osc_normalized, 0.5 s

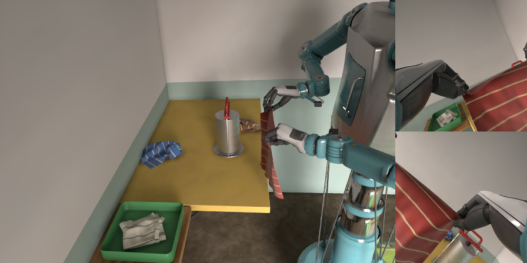R 376 -125 291, 66 10 -75, 74 11 67, 0, tips 14 38 125, 23 49 125, 4 47 125. L 376 136 299, 53 -55 -65, -74 7 -67, 0, tips 11 -43 124, 21 -47 124, 4 -51 126. Base. Camera 449 1076 865, 15 -86 -48, -99 -13 -8

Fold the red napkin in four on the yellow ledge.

[-0.114, -0.010, 0.002, 0.000, 0.000, 0.000, 1.00, 0.000, 0.000, 0.000, 0.000, 0.000, 0.000, 0.000, 0.000, 0.000, -0.127, -0.002, -0.039, 0.000, 0.000, 0.000, 0.99, 0.000, 0.000, 0.000, 0.000, 0.000, 0.000, 0.000, 0.000, 0.000, 0.000, 0.000, 0.000]
